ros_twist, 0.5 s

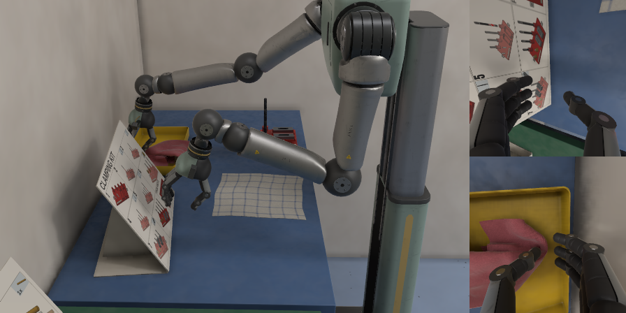R 752 -289 912, 21 -1 -98, 98 -1 21, 20, tips 0 -20 145, 23 18 147, 0 18 147, -23 18 147. L 520 215 986, 33 -2 -94, -94 1 -33, 50, tips 0 35 145, 23 -33 147, 0 -33 147, -23 -33 147. Base. Camera 313 1427 1699, 5 -90 -43, -100 -5 -2

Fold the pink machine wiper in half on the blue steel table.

right_twist: {linear: {x: -0.120, y: 0.073, z: 0.079}, angular: {x: 0.00, y: -0.11, z: 0.00}}
right_gripper: {position: 0.048}
right_thumb: {thumb_x: 0.000, thumb_y: -0.028, thumb_z: 0.000}
right_index: {index_x: 0.000, index_y: 0.031, index_z: 0.000}
right_middle: {middle_x: 0.000, middle_y: 0.030, middle_z: 0.000}
right_ring: {ring_x: 0.000, ring_y: 0.030, ring_z: 0.000}
left_twist: {linear: {x: 0.000, y: 0.000, z: 0.000}, angular: {x: 0.00, y: 0.00, z: 0.00}}
left_gripper: {position: 0.050}
left_thumb: {thumb_x: 0.000, thumb_y: 0.000, thumb_z: 0.000}
left_index: {index_x: 0.000, index_y: 0.000, index_z: 0.000}
left_middle: {middle_x: 0.000, middle_y: 0.000, middle_z: 0.000}
left_ring: {ring_x: 0.000, ring_y: 0.000, ring_z: 0.000}
cmd_vel: {linear: {x: 0.000, y: 0.000}, angular: {z: 0.000}}
